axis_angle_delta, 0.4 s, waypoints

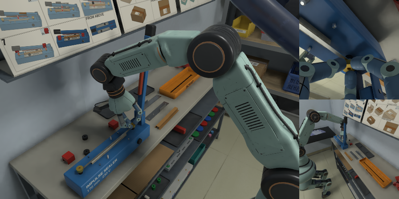R 477 2 930, -20 -22 -95, 32 -94 15, 10, tips 0 -13 144, 12 4 144, -11 9 144. Base. Camera 50 498 1489, 47 -68 -57, -82 -58 1

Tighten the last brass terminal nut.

position: -0.1 -0.1 -0.1; rotation: 1.00 0.01 -0.07 0.2; gripper: 1.6; thumb: 0.0 -0.4 0.0; index: 0.3 0.2 0.0; middle: -0.3 0.2 0.0
